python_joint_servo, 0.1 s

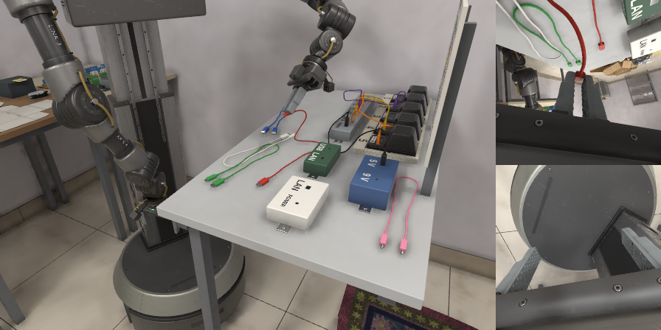R joints 21 -3 -123 38 -27 -16 8, 130 -71 506, -20 6 -98, -76 -64 11, 110. L joints 23 66 -48 113 -44 7 11, 398 274 932, 17 -72 -67, 93 -11 35, 11. Torso joints 857. Base. Camera 1084 -253 1239, -76 43 -48, 51 86 -4
right.servo_j([0.371, -0.056, -2.153, 0.663, -0.476, -0.278, 0.144])
right.gripper.move(0.110)
left.servo_j([0.401, 1.159, -0.846, 1.971, -0.764, 0.114, 0.200])
left.gripper.move(0.011)
torso.move(0.857)
base.move(0.000, 0.000, 0.000)

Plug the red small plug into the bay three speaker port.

right.servo_j([0.371, -0.056, -2.153, 0.664, -0.476, -0.279, 0.144])
left.servo_j([0.318, 1.319, -0.836, 1.986, -0.698, 0.197, 0.069])
left.gripper.move(0.000)
